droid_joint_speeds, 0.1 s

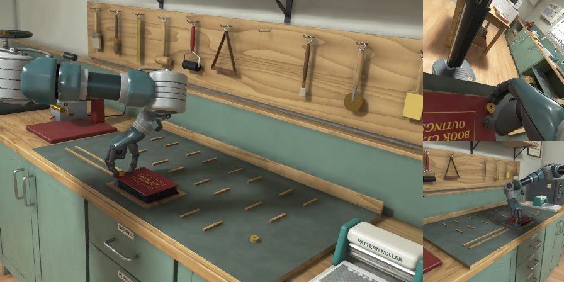R joints 82 61 -104 90 125 -75 -105, 440 -244 69, 0 1 -100, -54 84 1, 31, tips 15 24 124, 24 70 126, 6 70 126, -10 40 66, -22 39 59. Torso joints 710. Base. Camera -762 -842 612, 92 24 -31, 28 -96 6

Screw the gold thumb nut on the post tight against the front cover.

[-0.02, -0.43, 0.04, -0.22, -0.36, -0.81, -1.02, 0.68, 0.000, 0.000, 0.000, 0.000, 0.000, 0.000, 0.000, 0.000, 0.000, 0.000, 0.000, 0.000, 0.000, 0.000, 0.000, 0.001, 0.000, 0.000, 0.00]
